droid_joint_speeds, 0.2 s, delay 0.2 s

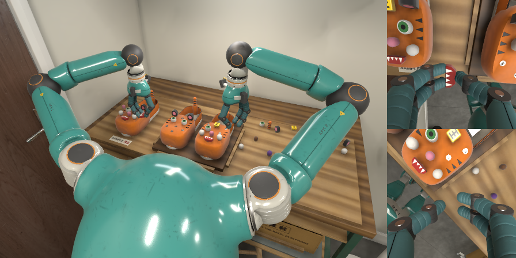R joints 129 68 -63 118 121 -103 130, 379 -130 192, 0 0 -100, 69 -72 0, 16, tips 0 -17 145, 12 16 146, -12 16 147. L joints 121 81 -68 114 -67 100 -36, 434 224 145, 0 0 -100, -16 -99 0, 9, tips 0 12 145, 12 -14 146, -12 -13 146. Torso joints 394. Base. Camera -271 -163 678, 76 20 -62, 23 -97 -3

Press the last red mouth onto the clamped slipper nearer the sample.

[0.00, 0.01, 0.00, 0.01, 0.00, 0.00, 0.00, 0.87, 0.000, 0.000, 0.000, 0.000, 0.000, 0.000, 0.000, 0.000, 0.000, -0.06, -0.29, 0.20, 0.04, 0.02, 0.05, -1.06, 1.00, 0.000, 0.000, 0.000, 0.000, 0.000, 0.000, 0.000, 0.000, 0.000, 0.000, 0.000, 0.000, 0.00]
